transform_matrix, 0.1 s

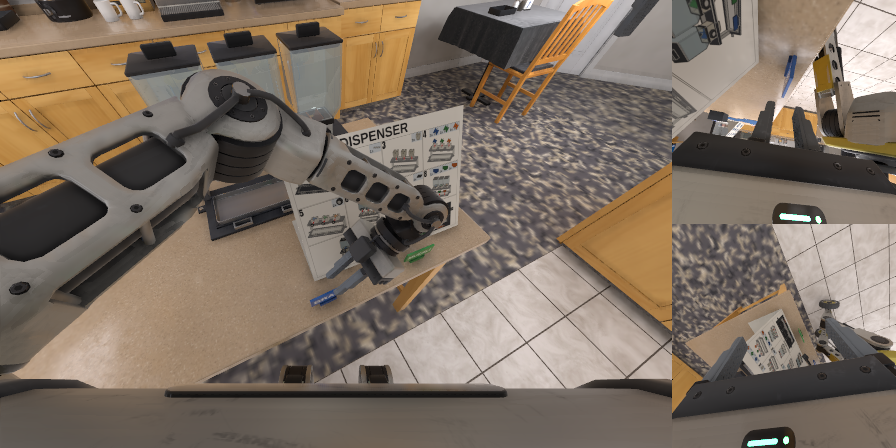R 460 -420 1201, 0 0 -100, -98 -21 0, 110. L 276 -2 871, -32 66 -68, -90 -44 0, 26. Base. Head 0 54. Camera 113 0 1292, 58 0 -81, 0 -100 0
right matrix: 0.214 -0.977 -0.001 0.460 -0.977 -0.214 -0.001 -0.420 0.001 0.001 -1.000 1.201; gripper: 0.110
left matrix: 0.291 -0.900 -0.325 0.276 -0.609 -0.436 0.663 -0.002 -0.738 0.005 -0.675 0.871; gripper: 0.026
base: 0.000 0.000 0.000
head: 0.000 0.949

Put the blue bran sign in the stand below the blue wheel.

right matrix: 0.215 -0.977 0.000 0.460 -0.977 -0.215 -0.001 -0.420 0.001 0.001 -1.000 1.202
left matrix: 0.290 -0.900 -0.325 0.275 -0.606 -0.436 0.666 -0.002 -0.741 0.004 -0.672 0.868
